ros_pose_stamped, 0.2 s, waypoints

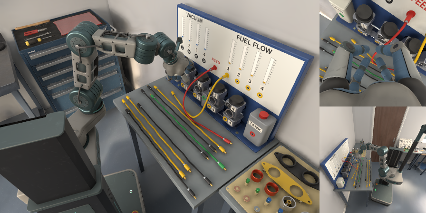R 167 -559 224, 36 -43 -83, -93 -18 -32, 29, tips 0 -24 157, 23 0 157, 0 24 157, -24 0 157. Base. Camera -591 -283 800, 70 -14 -70, -26 -96 -7
pose: {position: {x: 0.1675, y: -0.5585, z: 0.2237}, orientation: {x: 0.711, y: -0.640, z: 0.290, w: 0.039}}
gripper: {position: 0.0287}
thumb: {thumb_x: 0.0000, thumb_y: -0.0237, thumb_z: 0.1573}
index: {index_x: 0.0231, index_y: 0.0000, index_z: 0.1572}
middle: {middle_x: 0.0000, middle_y: 0.0240, middle_z: 0.1574}
ring: {ring_x: -0.0236, ring_y: 0.0000, ring_z: 0.1571}
base: {forward: 0.0000, left: 0.0000, turn_left: 0.000}

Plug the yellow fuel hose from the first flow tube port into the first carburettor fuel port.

pose: {position: {x: 0.1884, y: -0.5447, z: 0.2059}, orientation: {x: 0.796, y: -0.555, z: 0.242, w: -0.007}}
gripper: {position: 0.0291}
thumb: {thumb_x: 0.0000, thumb_y: -0.0238, thumb_z: 0.1573}
index: {index_x: 0.0232, index_y: 0.0000, index_z: 0.1571}
middle: {middle_x: 0.0000, middle_y: 0.0238, middle_z: 0.1574}
ring: {ring_x: -0.0240, ring_y: 0.0000, ring_z: 0.1568}
